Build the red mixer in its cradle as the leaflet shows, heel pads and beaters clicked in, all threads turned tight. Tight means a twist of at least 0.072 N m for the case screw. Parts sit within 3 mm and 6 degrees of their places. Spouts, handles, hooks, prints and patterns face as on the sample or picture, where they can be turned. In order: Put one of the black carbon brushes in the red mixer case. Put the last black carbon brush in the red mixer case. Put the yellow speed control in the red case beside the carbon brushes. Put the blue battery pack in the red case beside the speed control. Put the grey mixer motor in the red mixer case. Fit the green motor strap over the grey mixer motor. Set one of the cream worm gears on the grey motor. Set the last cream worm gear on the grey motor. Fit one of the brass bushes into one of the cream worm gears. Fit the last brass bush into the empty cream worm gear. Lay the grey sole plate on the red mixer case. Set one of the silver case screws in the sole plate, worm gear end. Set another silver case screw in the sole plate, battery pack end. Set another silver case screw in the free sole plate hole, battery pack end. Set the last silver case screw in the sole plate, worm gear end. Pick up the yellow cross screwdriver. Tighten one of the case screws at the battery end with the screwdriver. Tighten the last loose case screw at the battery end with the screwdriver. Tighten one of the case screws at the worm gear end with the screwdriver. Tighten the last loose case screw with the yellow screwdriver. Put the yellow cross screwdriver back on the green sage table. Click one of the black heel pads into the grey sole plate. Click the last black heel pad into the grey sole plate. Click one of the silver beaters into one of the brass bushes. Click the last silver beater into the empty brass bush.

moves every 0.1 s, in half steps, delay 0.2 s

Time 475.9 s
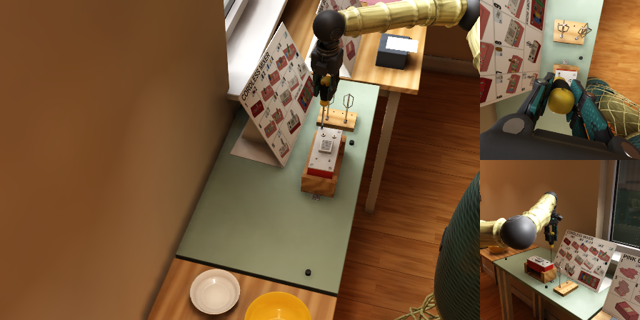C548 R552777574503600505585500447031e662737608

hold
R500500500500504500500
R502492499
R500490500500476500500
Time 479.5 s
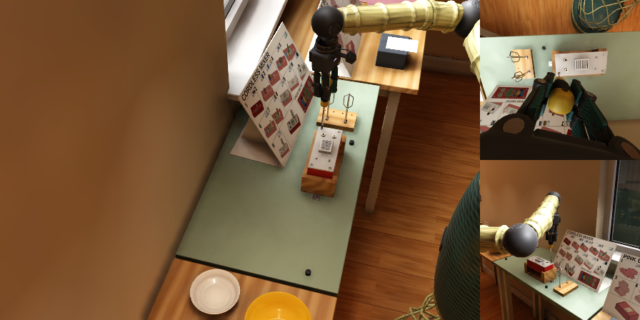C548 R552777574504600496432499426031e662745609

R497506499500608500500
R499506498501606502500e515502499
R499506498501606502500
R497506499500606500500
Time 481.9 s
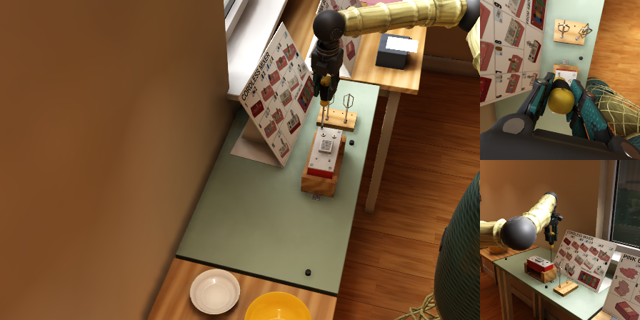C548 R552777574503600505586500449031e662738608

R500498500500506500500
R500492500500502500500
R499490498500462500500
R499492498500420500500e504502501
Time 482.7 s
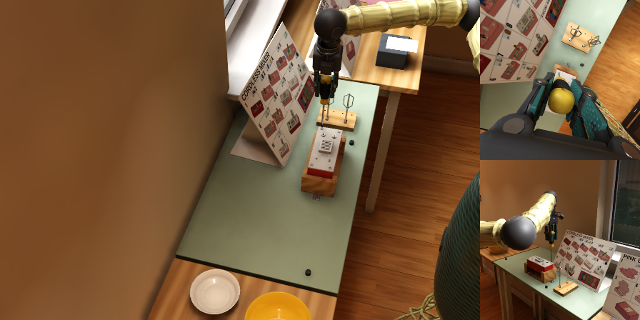C548 R552776574501600506599499489031e663739608

R499498496501398502500
R499500496501396502500
R499498498500396500500e509508501
R499498498500398500500
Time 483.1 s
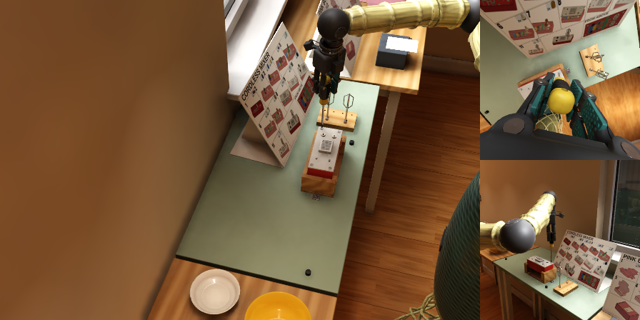C548 R551776574496600505573499568031e665740608

R499500498500398500500
R499500498498396501500e504508501
R499498496498396501500
R499498496500398500500e496510501
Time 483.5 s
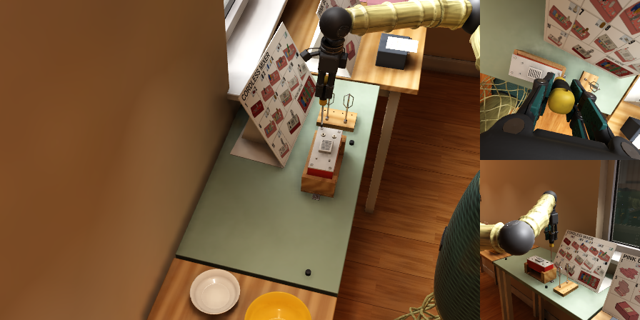C548 R551776574494600502515499599031e666741608

R499498498501398502500
R501500497500396500500
R501498497500396500500
R501498497500398500500e490508501
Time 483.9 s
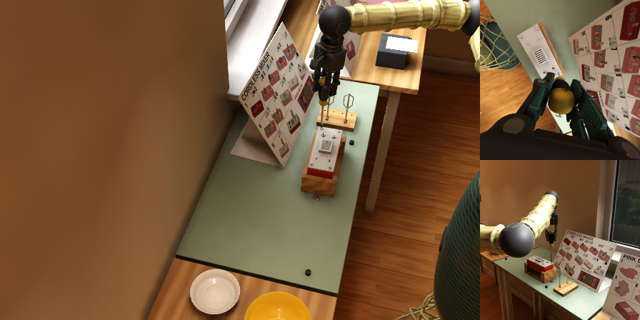C548 R551776573495600497442499581031e666743608

R499498498500398500500
R500500500500396500500
R502500499499396503500e494502500
R501498497498398501500
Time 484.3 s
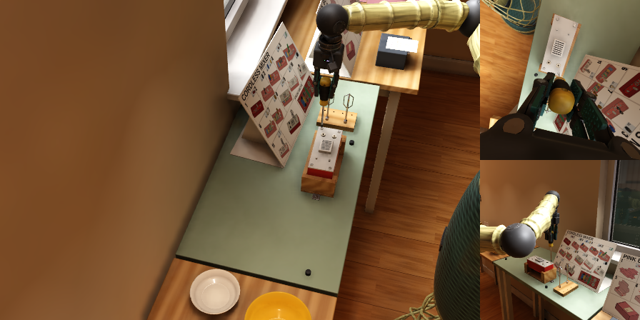C548 R551776573498600495402499518031e665744608

R502498499500398500500e485506501
R500498500500396500500
R500500500500398500500
R499504498500420500500
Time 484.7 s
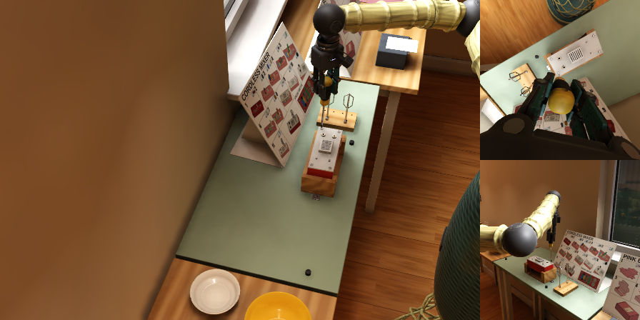C548 R552775574502600495417499445031e663744609

R499512498500452500500e496510501
R499512498500506500500e503510501
R499508498500564500500e511502501
R499508498500598500500e513500500
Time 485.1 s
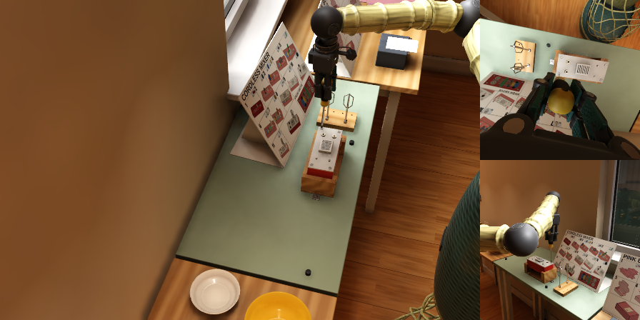C548 R552777573505600498461500408031e661745609

R499506498500606500500e517502501
R499506498500606500500
R497506499500606500500e513504500
R497506497500606500500
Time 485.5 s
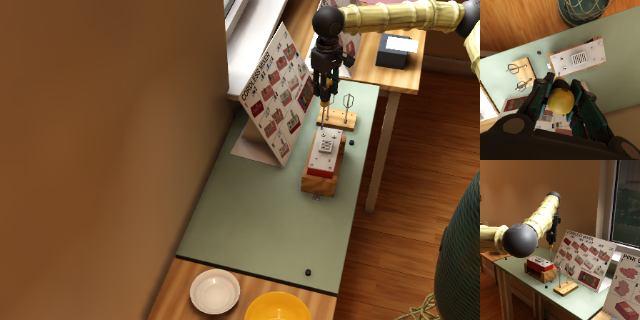C548 R552777573502600495416500446031e663745609

R497506499500608500500
R497506499501608502500
R499506498501606502500e515500499
R497506499500604500500
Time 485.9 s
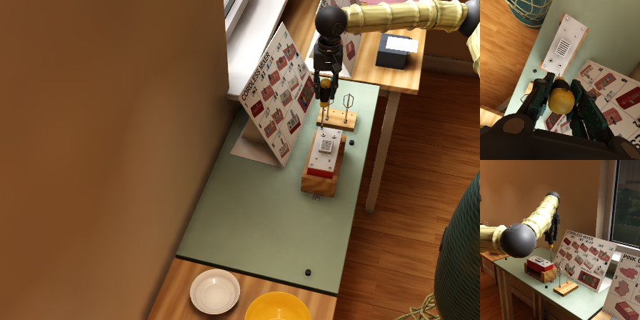C548 R551777573499600495402500521031e665744609

R498506501500602500500e506502500
R497506499500602500500
R498506501500602500500
R498506501500602500500e500500500
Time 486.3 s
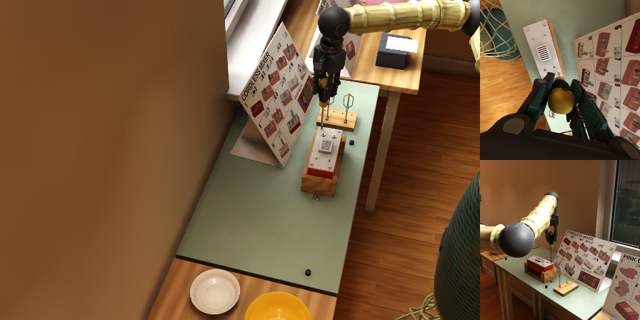C548 R551777573495600498443499582031e666743608

R500506500500602500500
R500506500502602499500
R500506500502602499500e494496500
R500506500500602500500
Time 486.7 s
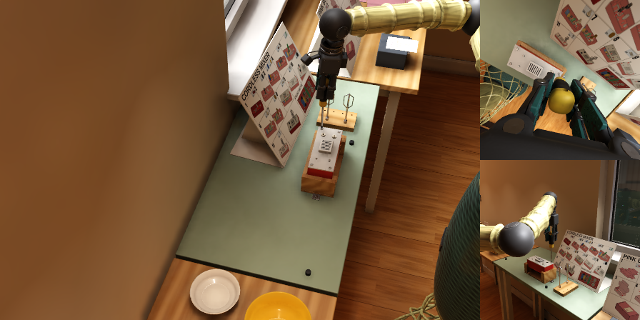C548 R551777574494600501514499599031e666742608

R500506500500604500500
R500500500500496500500e500500500
hold
hold
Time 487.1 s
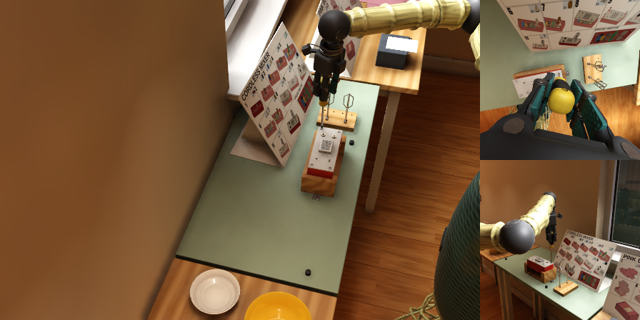C548 R551777574497600505578499562031e665741608

hold
hold
R499500498502510499500
R499498498502516499500
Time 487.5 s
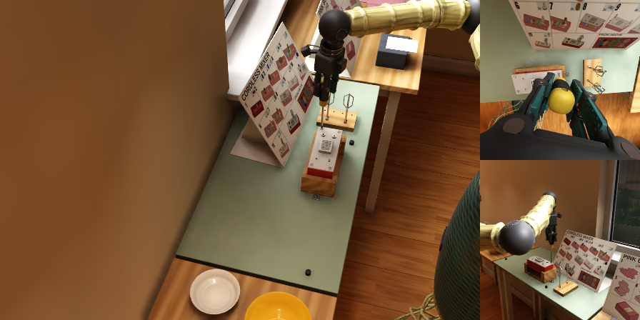C548 R551777574496600504563500578031e666741608

R500492500500512500500
R500486500
R499480498
R499478496
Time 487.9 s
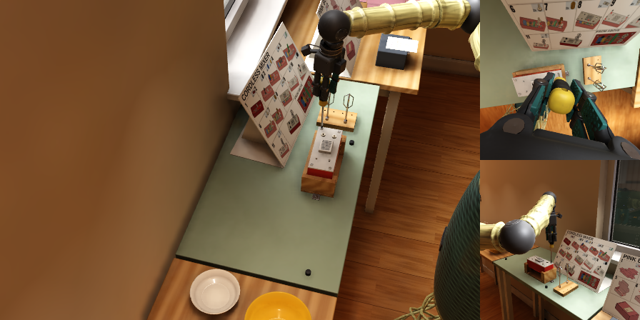C548 R551777574496600505569499573031e665741608

R490474489
R476472478503502501500
R453474461506512504500e444478495
R435482443509522508505e424478493
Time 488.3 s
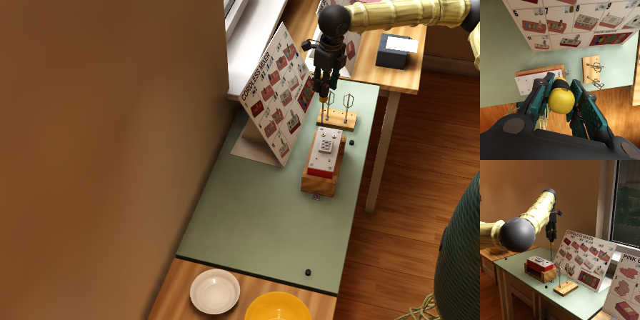C548 R551772573496600504569499572031e664739608

R423492433511528509500e408472488
R417500428511532509500e399468483
R417506428513532508500e396468478
R419512428513530508500e394470472
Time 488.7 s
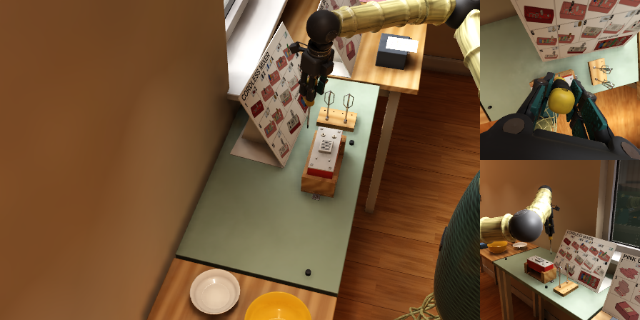C548 R538768563493599511578499562031e649733606

R420518430513530508500e390478467
R420524430515532508500e388480461
R421532431515532508500e386482453
R423538433515530506500e386488447
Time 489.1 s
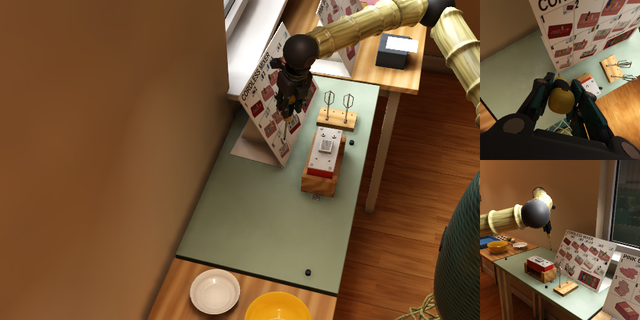C548 R520771547491597522591499542031e625727600

R429548437516530505500e391476439
R434560442516530503500e397468431
R441570450516530503500e405486435
R452582457516530503500e411512441
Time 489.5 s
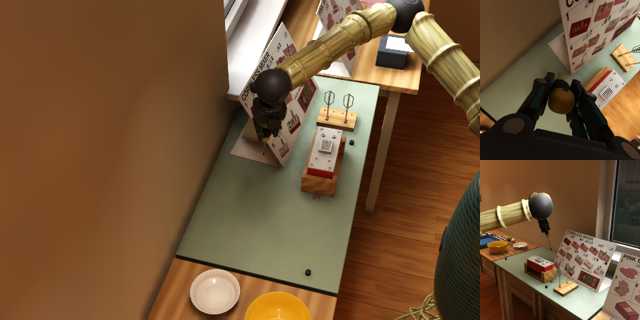C548 R504779533494594535598499519031e600723588

R468588473513526502500e426530453
R482584485511522501500e448538471
R494566494e470532485
R499548498503504501500e486526496
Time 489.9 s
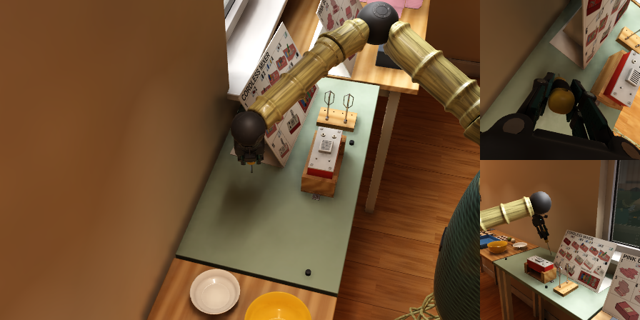C548 R493796524502589545600500497031e581724575

R503532501e496516501
R503524495e496512499
R499528473496500499500e487516494
R496542451489500499500e477528487
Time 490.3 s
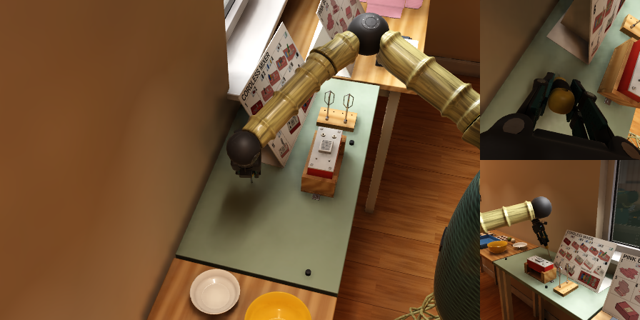C548 R492808523504588548600500491031e577730573

R494548445485500501500e480534490
R496548451482498502500e489538499
R498550461473500502500e502546512
R498554467468500504500e514556525
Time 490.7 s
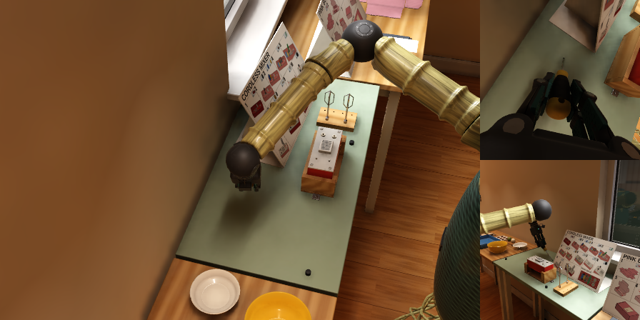C548 R491817513504591542600500491032e572736571

R498560473463500504500
R499560477461500504500
R499556485463500504500e532560534
R499550492470500504500e531560530
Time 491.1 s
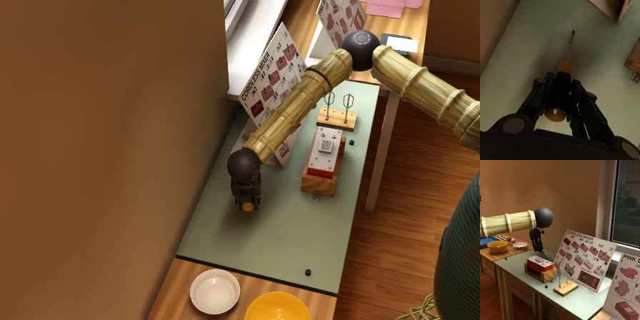C548 R491827507502597523600500492031e574745574

R501540496478500503500
R501528496484500503500
R499520498490500501500
R500518500494500500500
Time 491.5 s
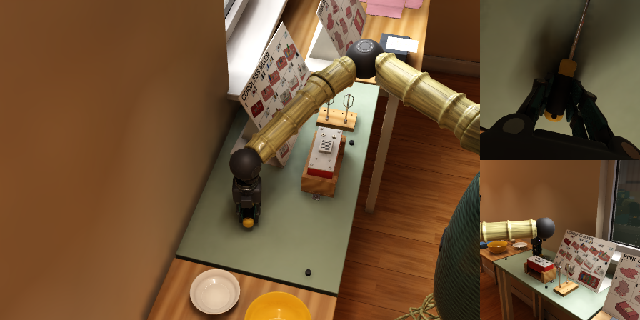C548 R491838505500600502600500492031e579756580

R500510500
hold
hold
hold
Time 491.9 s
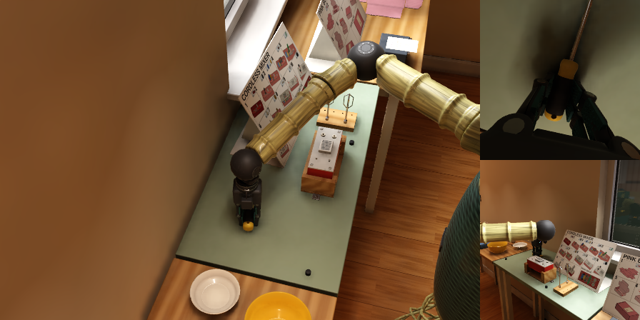C548 R491840504500600498600500492031e581758581

R502504499500500500513
hold
hold
hold
R500498500
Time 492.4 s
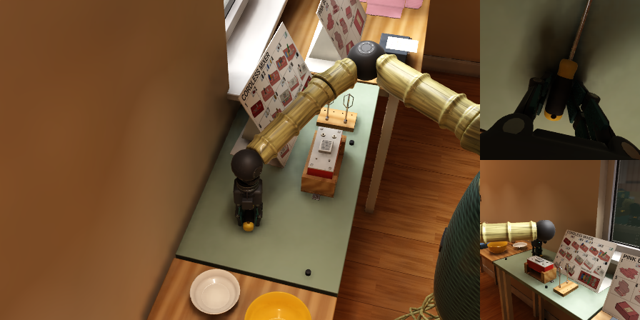C548 R491841504499600498600501492044e581758581

R499482498
R499462498e500486500
R506448492e503480501
R517448480502498499500e503476501
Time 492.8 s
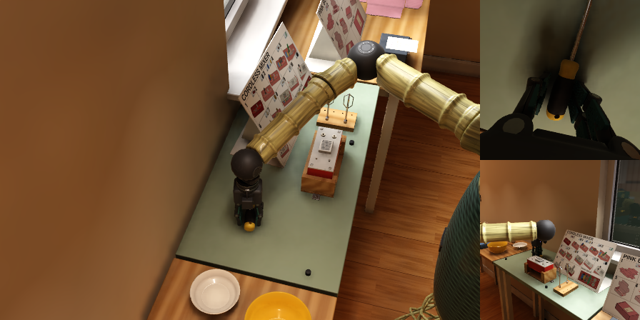C548 R491838504500600498600500492044e581757581

R537460454502484499500e497480497
R555470429500470500500e494478494
R567486417499464498500e488486489
R569492416501464497500e482494485
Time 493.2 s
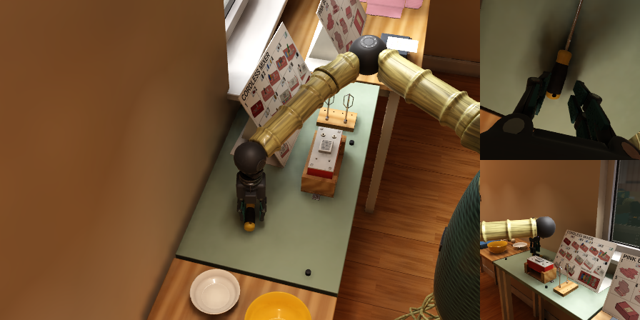C548 R495829500500600499600500496044e581753581

R569496416502464499500e480494483
R571500415500462500500e477502480
R569502414499462498500e471504476
R569508416499464498500e467504471
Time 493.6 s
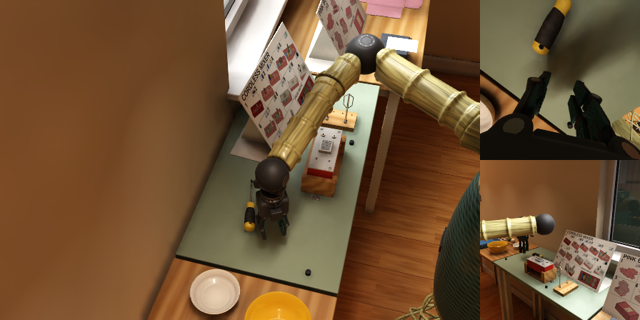C548 R511827480499600500596500526044e577751577

R565516422499466498500e467506469
R556518433499470498500e469508470
R539522451500476500500e473514475
R524524471500484500500
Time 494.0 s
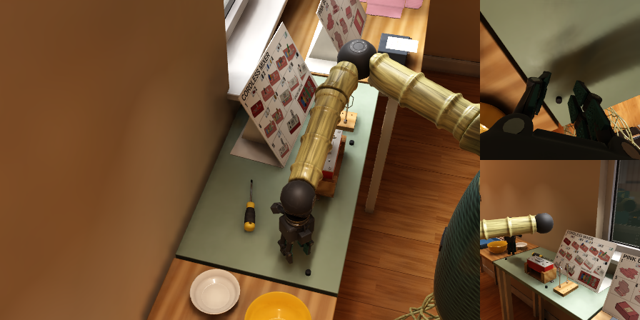C548 R526829462500600500586500551044e570752571

R512516485499492498500
hold
hold
hold
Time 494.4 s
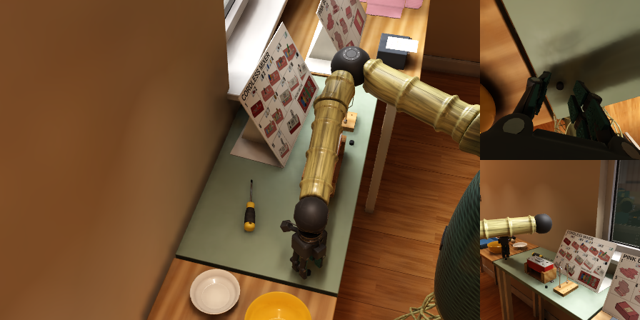C548 R530833457500600501580499559044e567754568

R504512499500500500482
R507524496
R507530496
R504528499499500503500e501520502
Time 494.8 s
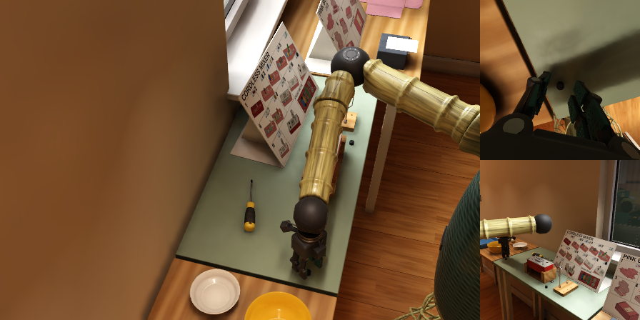C548 R531834457500600501580499559043e567754568

R500522500e503522501
R500514500
R500506500
R500502500
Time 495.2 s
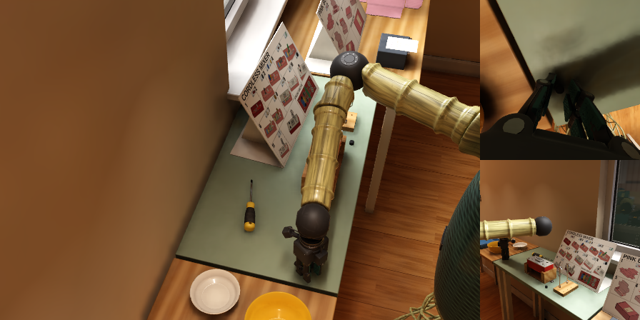C548 R531840456500600500580500559026e567758568

hold
R500502500500500500474
hold
hold
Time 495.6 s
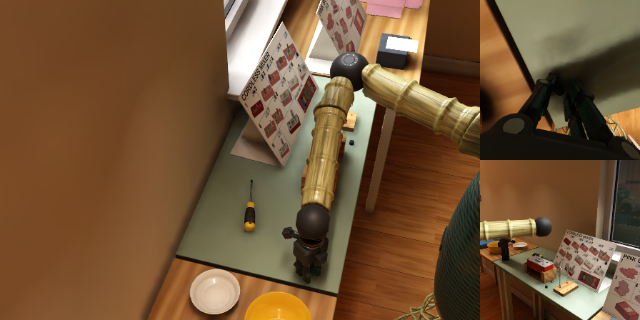C548 R531841456499600500580501559026e567758568

R500500500
R500496500
R500480500
R501460502
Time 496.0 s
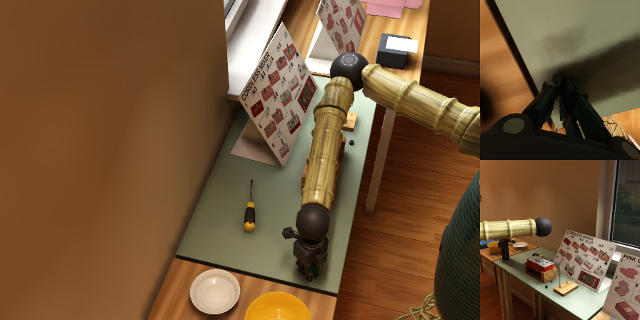C548 R531841456499600500580501559011e567758568

R502440512500498500500e515466514
R504426526e527462525
R507424546501498497500e539456536
R509426565501496497500e556456549
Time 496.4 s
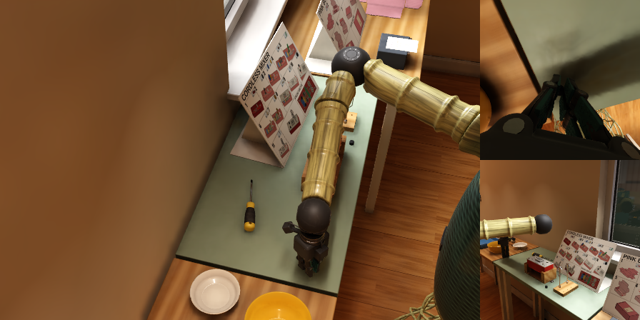C548 R532833457499600500580501560011e568753570

R511440578e572464558
R514448586499496498500e578474557
R514456592e585478558
R512464595502496499500e588482557
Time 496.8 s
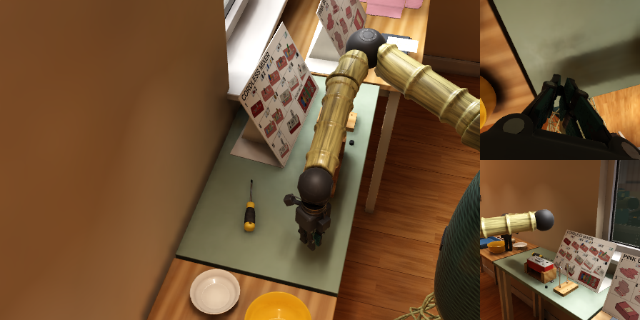C548 R533818470500600500579500561011e580745580

R513470597502496499500e588490551
R514476599500496500500e592498548
R514482601500496500500e592502543
R514486601e593502541
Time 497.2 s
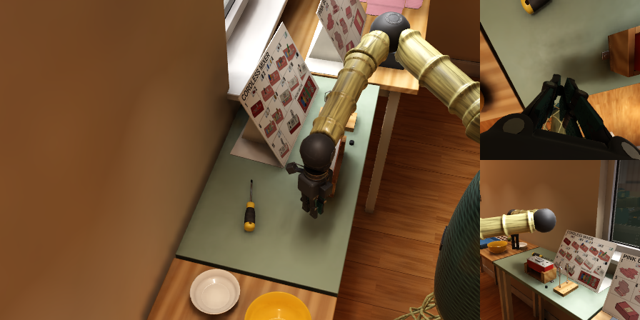C548 R536810491500600500577500564011e599741592

R514490601502498499500e592506537
R514492601502496499500e588506530
R514498601500496500500e586506524
R514502601500496500500e583512521
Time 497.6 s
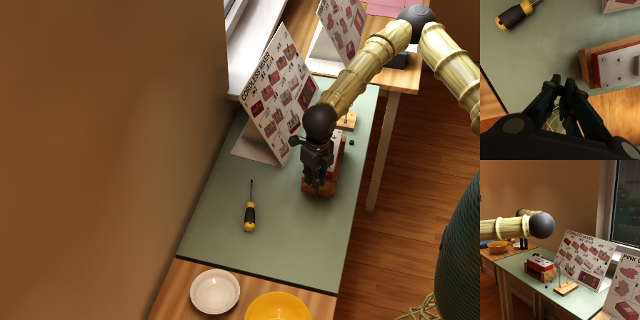C548 R539806513500600500575500566011e620742601

R513510590e571516517
R510516577502498499500e557516513
R507524548
R503528522
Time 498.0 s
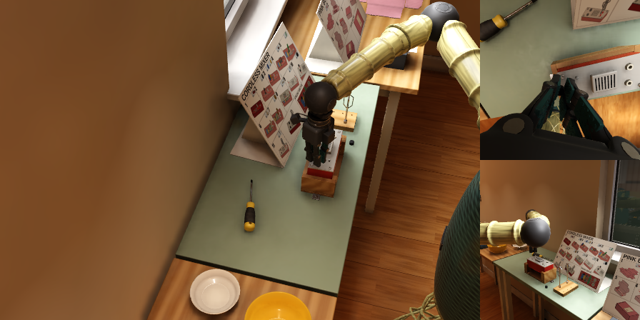C548 R543807534500600499574500568011e638745606

R500518506
hold
hold
R499500498
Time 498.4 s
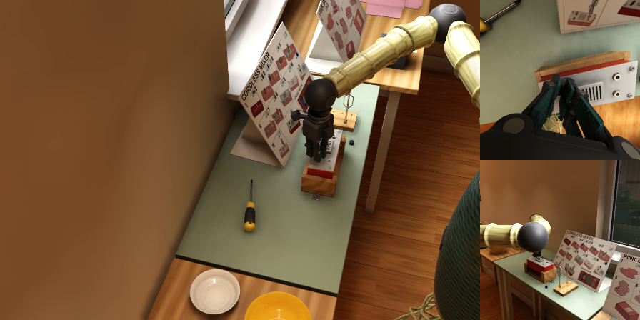C548 R543812541500600500573500568011e643747607

R501504497
R505508496501500502500
R505510496
R502510499
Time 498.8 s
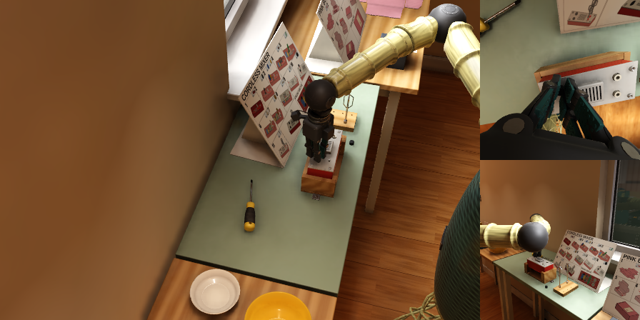C548 R544812541500600500573500568010e643747608

R499510498
R499510498
R501510497
hold
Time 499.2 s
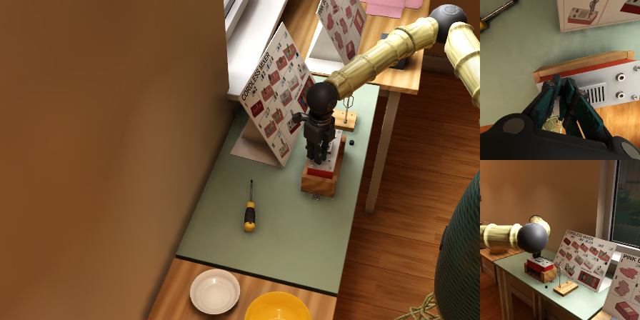C548 R544814541499600501573500568010e643748608

hold
R500500500
hold
hold
hold
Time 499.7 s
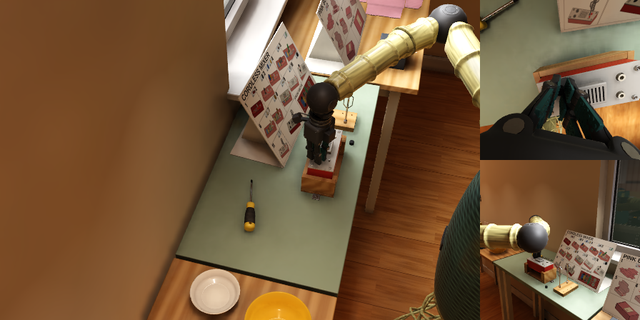C548 R544814541499600501573500568010e643747608

hold
hold
R501510497e500514500
R501518497e500516500
R501524497
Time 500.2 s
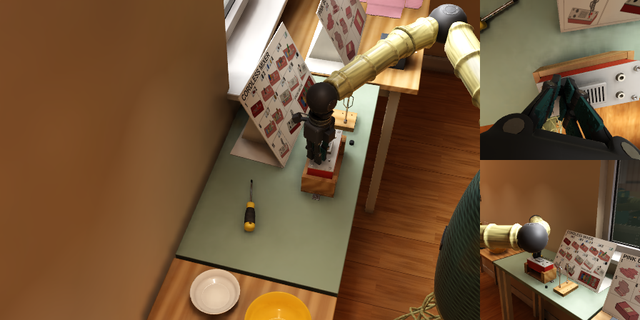C548 R544814541499600501573500568010e643747608

R500530500
R500534500
R500536500
R502538499
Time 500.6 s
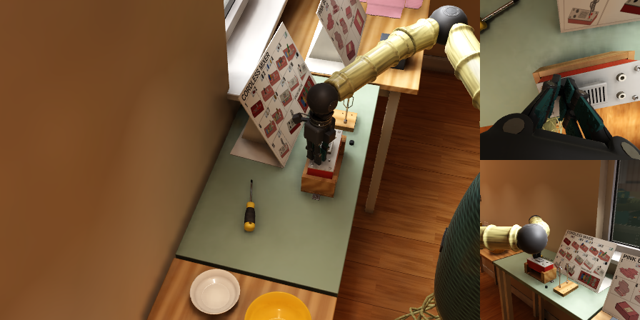C548 R544814541499600501573500568010e644749608

R502536499
R502526499
R500514500
R500506500
R500502500
R499500498
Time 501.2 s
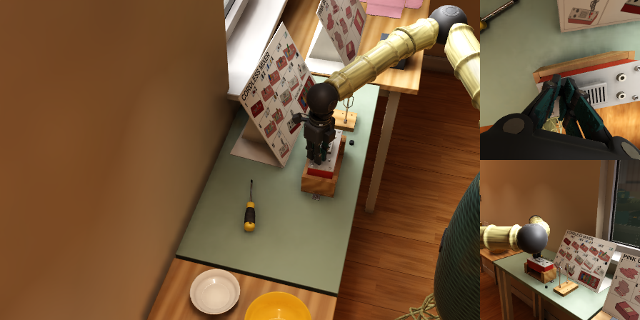C548 R544814541499600501573500568010e644748608

hold
hold
R500500500500500500510
R500500500500500500506
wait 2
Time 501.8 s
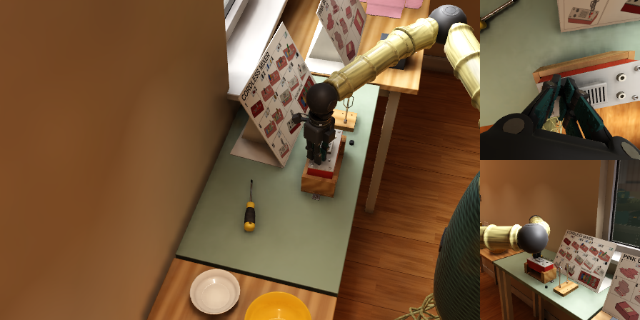C548 R544814541499600501573500568013e644748608

R499490498
R499472498
R506456506e513494502
R521448520499498498500
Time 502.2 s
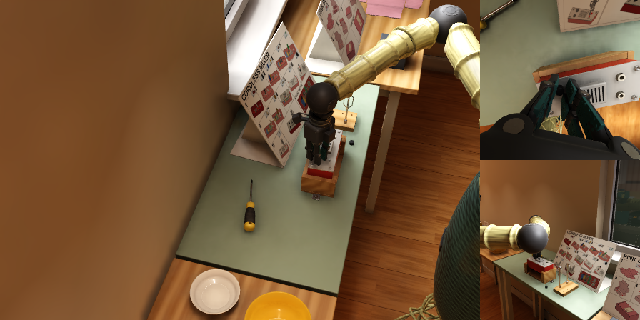C548 R544814541499600501573500568017e644748608

R539454542497496499518
R555468560500494500500
R566482571500492500500
R569496574500492500500e603522500
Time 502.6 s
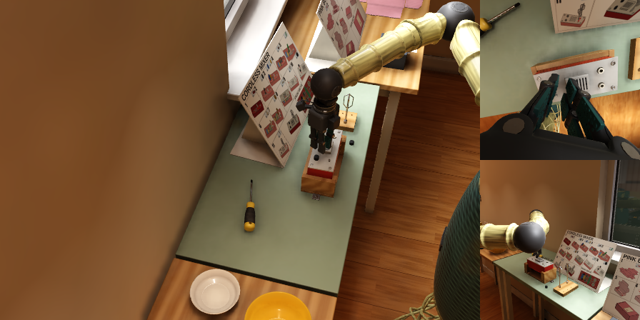C548 R549804546500600500572500569018e651746608

R569508576500494500500e604530495
R569520574502494499500
R566530571502492499500
R562542566499492498500
